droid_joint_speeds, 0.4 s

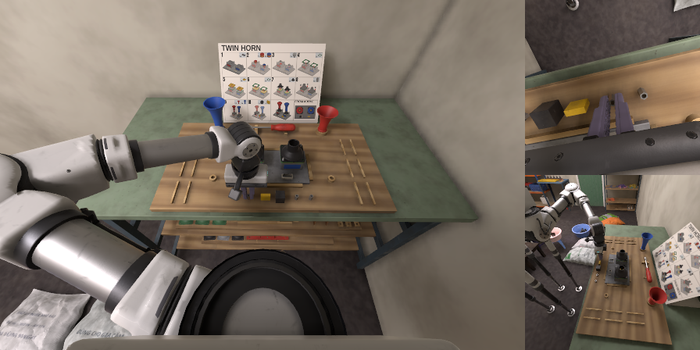R joints -75 107 96 136 83 74 -59, 570 44 902, 0 0 -100, 1 100 0, 9. Torso joints 640. Base. Head 0 52. Camera 245 0 1424, 61 0 -79, 0 -100 0

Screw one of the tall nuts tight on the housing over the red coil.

[0.01, 0.05, -0.27, -0.21, -0.27, 0.20, -0.59, 0.94, -0.002, 0.000, 0.000, 0.000, 0.00, 0.00]
